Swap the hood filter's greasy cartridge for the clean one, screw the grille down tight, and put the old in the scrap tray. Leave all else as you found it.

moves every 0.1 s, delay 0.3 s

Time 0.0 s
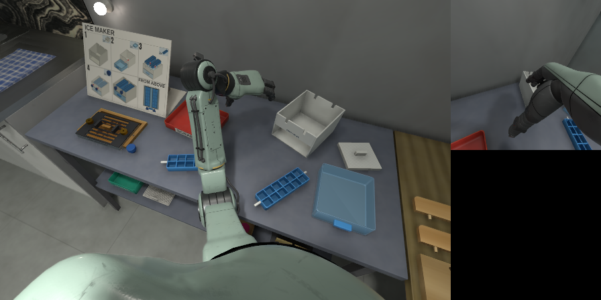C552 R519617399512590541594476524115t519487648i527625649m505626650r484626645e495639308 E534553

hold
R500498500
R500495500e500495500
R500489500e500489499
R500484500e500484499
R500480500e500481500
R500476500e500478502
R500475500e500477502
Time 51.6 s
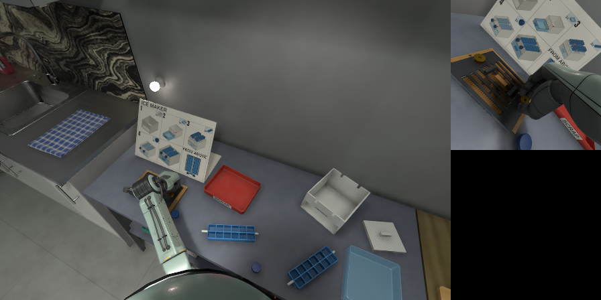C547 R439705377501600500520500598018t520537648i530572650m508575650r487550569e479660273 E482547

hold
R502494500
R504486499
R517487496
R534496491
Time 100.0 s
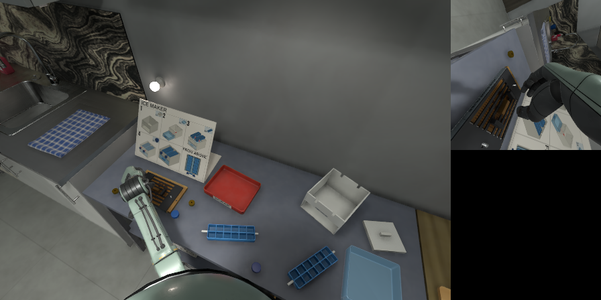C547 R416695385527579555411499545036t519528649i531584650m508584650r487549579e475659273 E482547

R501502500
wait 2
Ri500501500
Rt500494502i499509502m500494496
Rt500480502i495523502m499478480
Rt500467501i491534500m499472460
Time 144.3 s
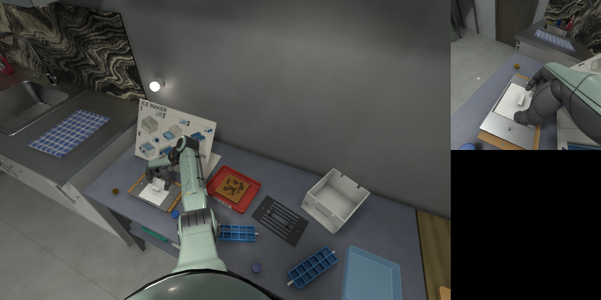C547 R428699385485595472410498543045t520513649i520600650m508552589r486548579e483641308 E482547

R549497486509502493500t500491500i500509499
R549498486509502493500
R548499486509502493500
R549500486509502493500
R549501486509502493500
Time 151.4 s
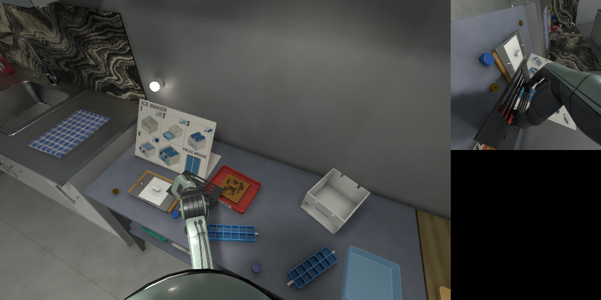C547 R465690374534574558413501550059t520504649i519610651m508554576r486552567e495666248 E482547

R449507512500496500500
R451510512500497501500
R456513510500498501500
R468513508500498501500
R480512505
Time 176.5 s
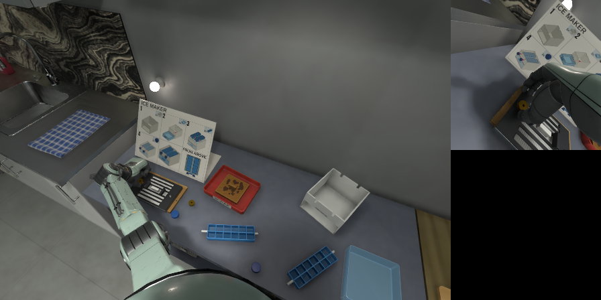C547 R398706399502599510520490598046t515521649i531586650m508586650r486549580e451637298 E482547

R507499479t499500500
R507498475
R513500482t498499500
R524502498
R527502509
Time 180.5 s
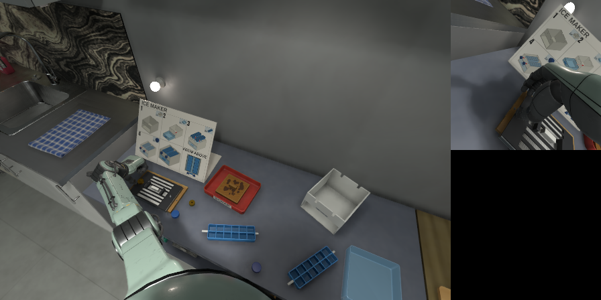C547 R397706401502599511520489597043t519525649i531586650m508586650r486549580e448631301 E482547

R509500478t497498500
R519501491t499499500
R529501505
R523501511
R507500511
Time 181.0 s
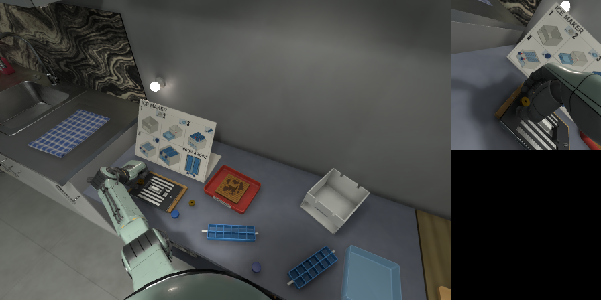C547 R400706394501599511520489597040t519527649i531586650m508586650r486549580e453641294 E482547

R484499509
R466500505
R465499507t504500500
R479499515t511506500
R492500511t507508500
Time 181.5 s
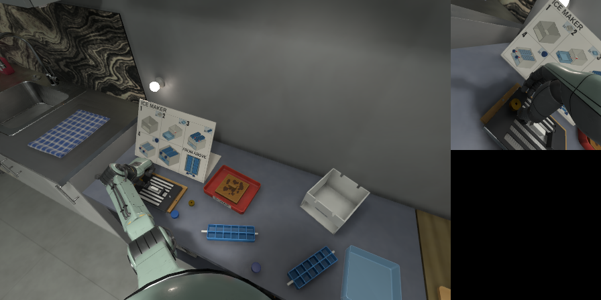C547 R403706399502599510520490597043t512524648i531586650m508586650r486549580e455641295 E482547

R496500489t501502500
R500499474t499500500
R515499477
R525500485
R522502492
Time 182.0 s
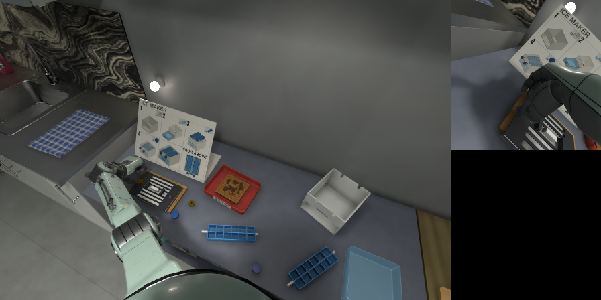C547 R395706398502599510520490597040t521528649i531586650m508586650r486549580e447632299 E482547

hold
hold
hold
hold
hold
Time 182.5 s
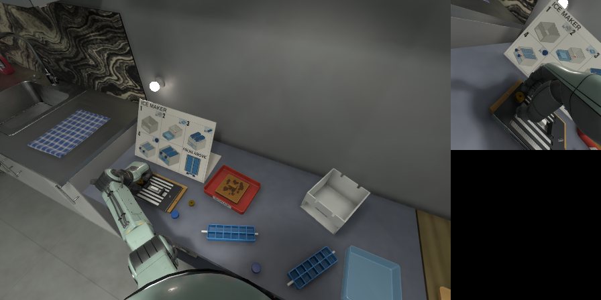C547 R403706393501599511520489597040t520527649i531586650m508586650r486549580e456644290 E482547

R510500511
R515500519
R499500518
R479500512
R469499510
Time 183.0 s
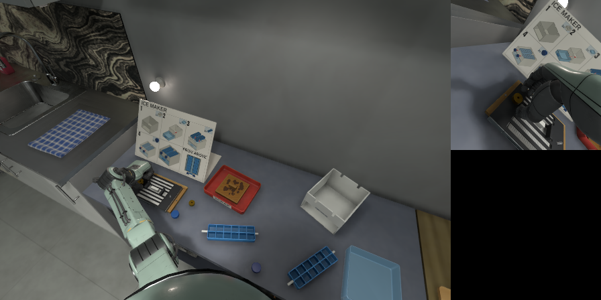C547 R405706395502599511520489597040t520527649i531586650m508586650r486549580e456644292 E482547

R472499512t509505501
R481498515t513513500
R493500503t507512499
R501500486t501503500
R505500477t498499500
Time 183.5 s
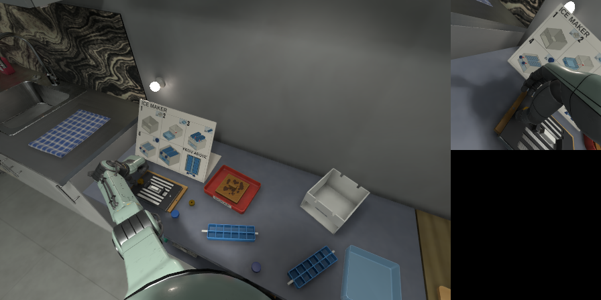C547 R397706402502599510519490598049t517518649i531586650m508586650r486549580e448631302 E482547

R512498478
R522500482t498498500
R528502488
R525501503
R515500517
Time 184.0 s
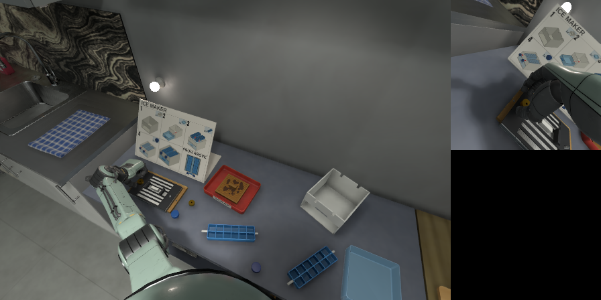C547 R398705396502599511520489597040t520528649i531586650m508586650r486549580e451638296 E482547

R495500519
R477501514
R469500510
R472499511t509504500
R480498515t514511500
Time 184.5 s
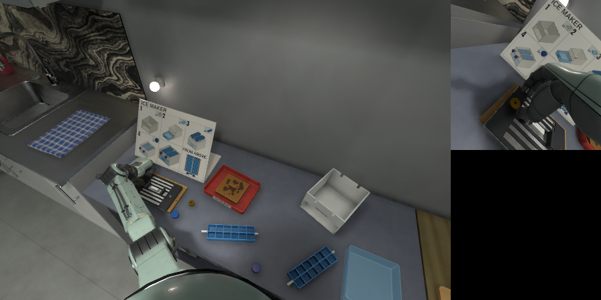C547 R405706399502599510520490597042t515525649i531586650m508586650r486549580e456641295 E482547

R492500505t508513499
R500500488t502504500
R504500477t498500500
R511498478
R521500482t498498500
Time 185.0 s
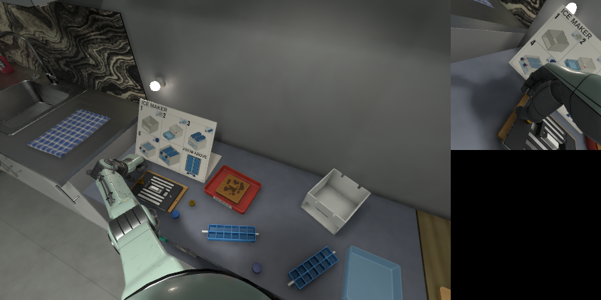C547 R396706403502599510520490597040t522527648i531586650m508586650r486549580e446628303 E482547

R528502487
R525502501
R516500517
R498499520
R479501514
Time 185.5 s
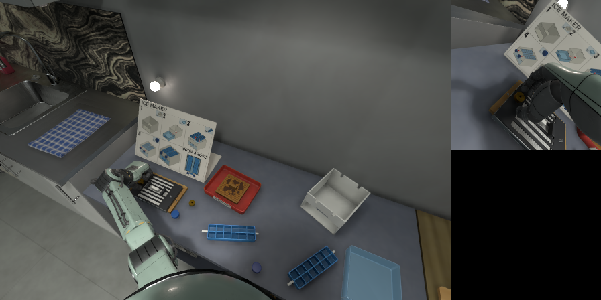C547 R405706393502599511520489597040t520527648i531586650m508586650r486549580e456644290 E482547

R469500510
R471499511t508503501
R478498515t514511501
R490500506t509514500
R500500489t502505499
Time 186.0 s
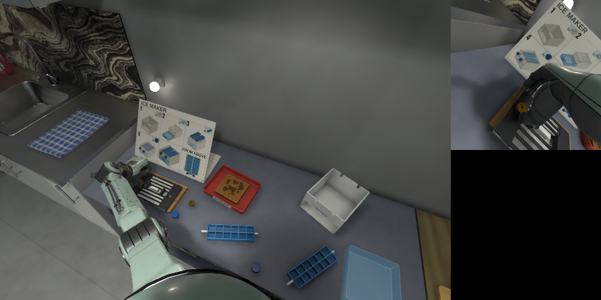C547 R400706400502600509520490598050t508517648i531586650m508586650r486549580e450636299 E482547

R504500478t498500500
R510498478t497498500
R520500482t498498500
R528502486
R526501500
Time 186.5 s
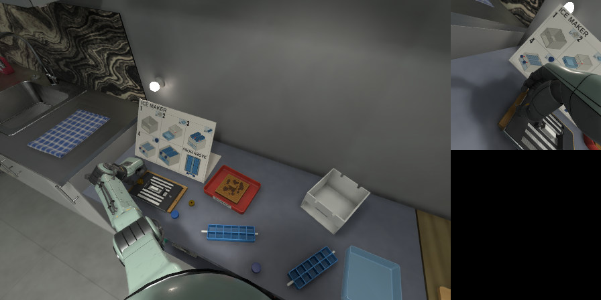C547 R396706397502599511520489597039t521528649i531586650m508586650r486549580e448634299 E482547

R518500516
R499499520
R480501515
R470500510
R471499511
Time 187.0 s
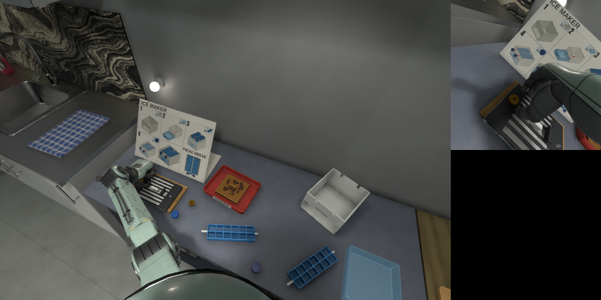C547 R407706398501599511520489597040t520527649i531586650m508586650r486549580e457644292 E482547

R477499515t514509501
R487499507t511515500
R495501488t503506500
R499500476t499501500
R509498477t497498500
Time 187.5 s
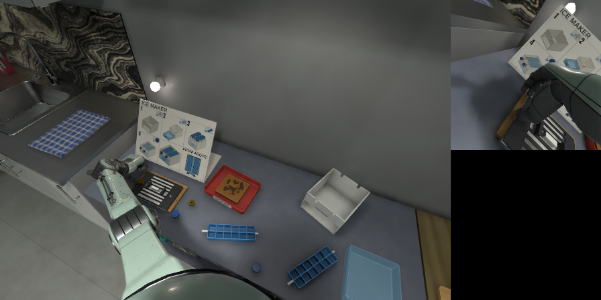C547 R396706404502599510520489597042t520525649i531586650m508586650r486549580e447628303 E482547

R521499483
R526502489
R518501495
R507500499
hold
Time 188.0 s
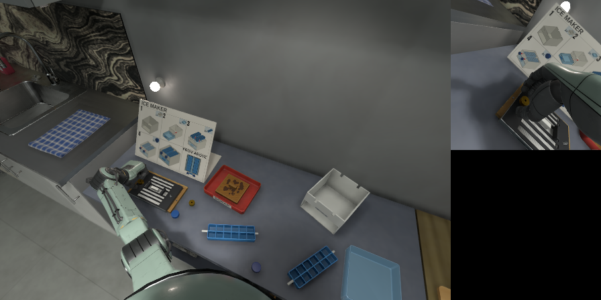C547 R401706394502599511520489597040t520527649i531586650m508586650r486549580e453640294 E482547

hold
hold
hold
R508500511
R512501520
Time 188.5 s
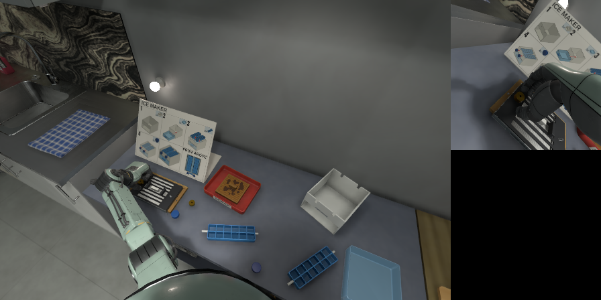C547 R404706393502599511520489597040t520527649i531586650m508586650r486549580e456644291 E482547

R498500519
R480500513
R470499510
R472499511t510506500
R481499514t514514500
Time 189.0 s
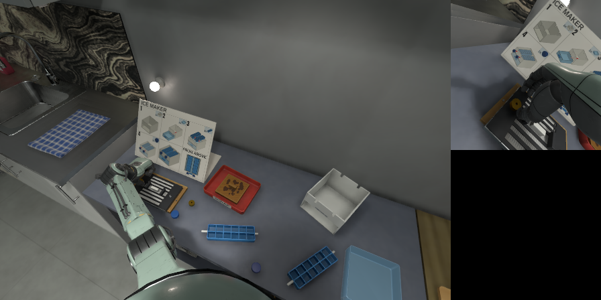C547 R405706399502599510520490597042t517525649i531586650m508586650r486549580e455640295 E482547

R493500503t507513499
R501499487t501503500
R504499477t498499500
R511499478t497497500
R521501483
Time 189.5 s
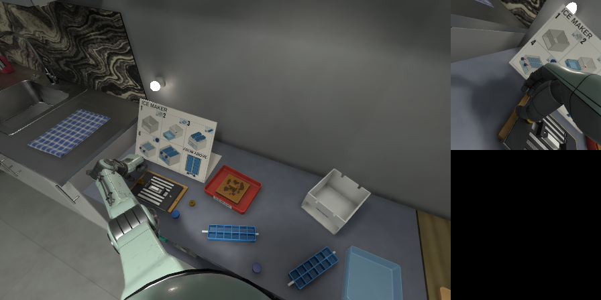C547 R396706403502599510520490597039t522528649i531586650m508586650r486549580e446627303 E482547

R528502488
R524501503
R514500517
R495500519
R478501514
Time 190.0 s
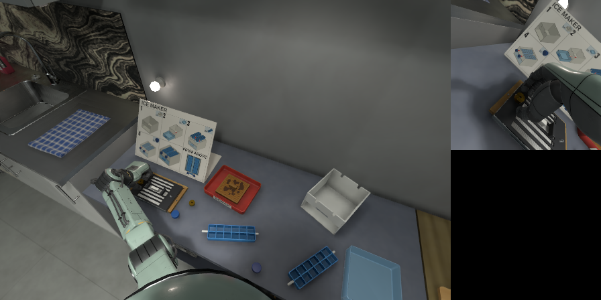C547 R405706393502599511520489597040t520527649i531586650m508586650r486549580e456644291 E482547

R470500510
R472499511t511504501
R480498515t515512501
R492500505t508513499
R500500488t501504500
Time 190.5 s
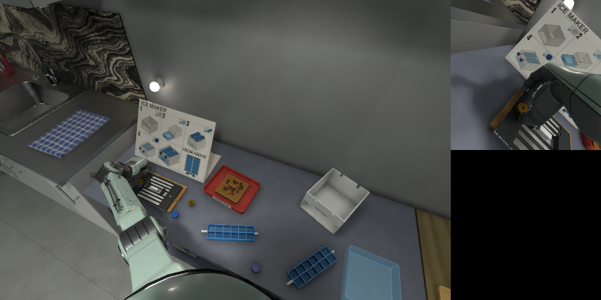C547 R398706401502600510519490598052t511515649i531586650m508586650r486549580e450635300 E482547

R504499478t498500500
R510498478t497498500
R520501482
R527502487
R525501501
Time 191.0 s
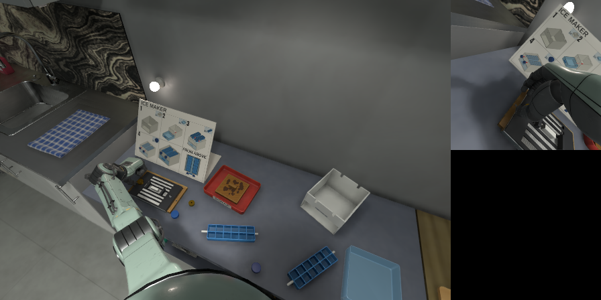C547 R396706399502599510520489597039t522528649i531586650m508586650r486549580e448634298 E482547

R516500516
R497500519
R479501515
R470500510
R472499511
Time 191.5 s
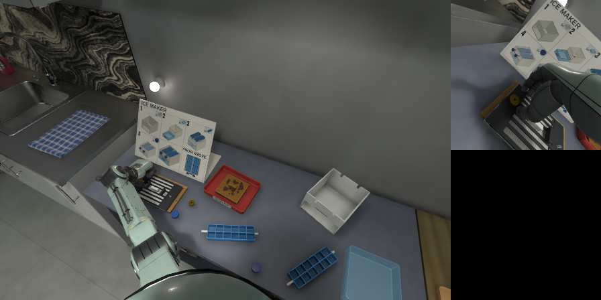C547 R407706397501599511520489597040t520527649i531586650m508586650r486549580e457643293 E482547

R479499515t515511501
R491500506t509514499
R500500489t502504500
R503499479t498500500
R508498478t497498500
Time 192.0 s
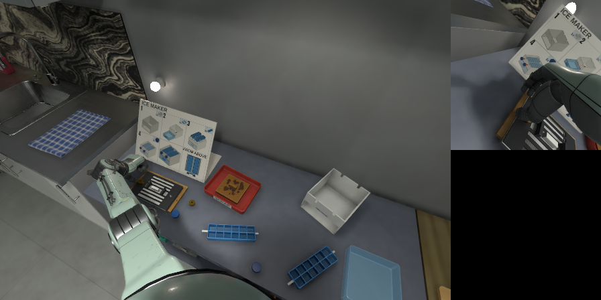C547 R396706404502599510520490597041t521526649i531586650m508586650r486549580e446627304 E482547

R519500482
R527502486t499499500
R525501500
R517501516
R499500520
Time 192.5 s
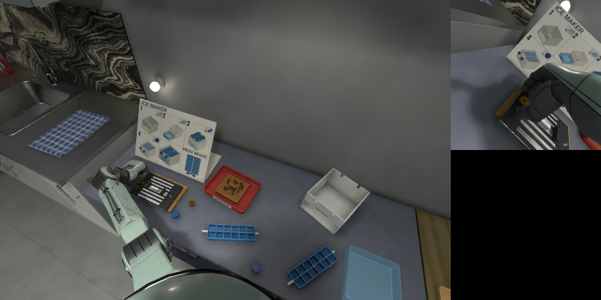C547 R401706394502599511520489597040t520527649i531586650m508586650r486549580e453640294 E482547

R481500514
R471500510
R471499511t508503500
R478498515t515511500
R489499506t510514499
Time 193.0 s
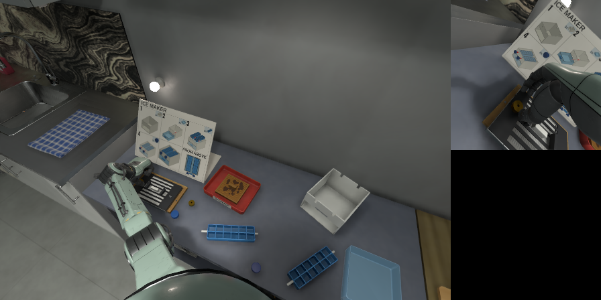C547 R404706399502599510520490597044t512524648i531586650m508586650r486549580e453639297 E482547

R496500488t503505500
R499500476t498499500i500499500
R507500479497500501500t497500500i500495500m500496500
R518504488491500502500t497503500m500495500
R519505497491493501500i500496500
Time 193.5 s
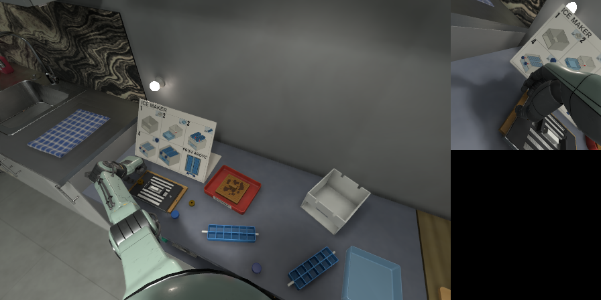C547 R395706399502599510520490597038t523529648i531586650m508586650r486549580e446630300 E482547

R511503501495481500500t499502500m500499500
R503500501499473500500t501509498i499494498m500495498r500500498
R500499499500471500500t500499500i500499500m500499500r500499500
R500500499500473500500t500506499i500497499m500497499r500500498
R500500501500474501500t499497501i500503501m500502501r500500501
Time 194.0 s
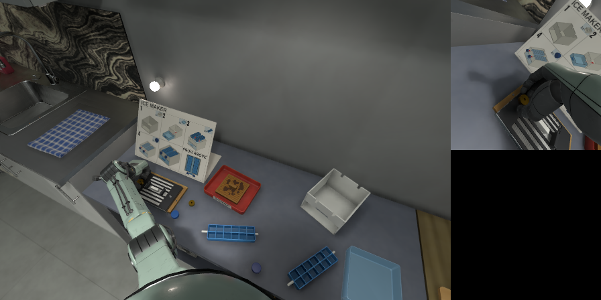C547 R401708394500600500501500600031t519531648i531581650m508581650r486549580e455640295 E482547

R500500502500473501500
R501500501500473501500
R500499500500474501500
R500500500500474500500
R500500501499474500500
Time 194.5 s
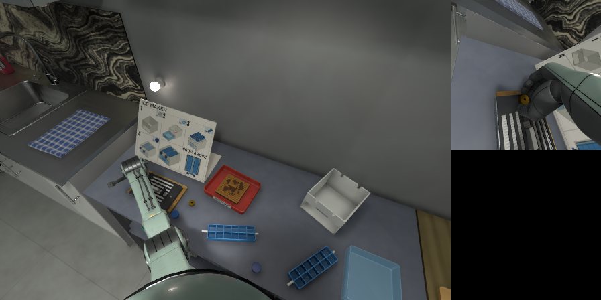C547 R401708394500600501455500589028t519533648i530580650m508580649r486548579e464644296 E482547

R500500501499475500500
R501499501500479501500
R501500500500483501500
R500500500499484500500
R500500500499484500500
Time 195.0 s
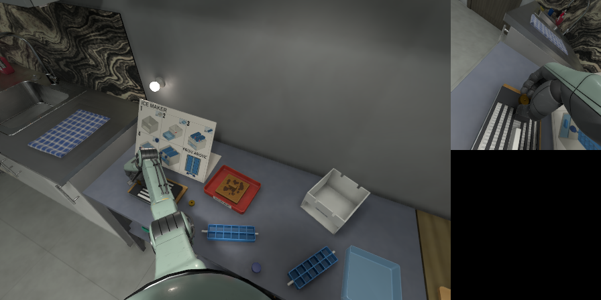C547 R401707395500600501415500553029t519532648i530580650m508580650r486549580e466638305 E482547

R500500500500484500500
R500500500500484500500
R500499500500490500500
hold
hold
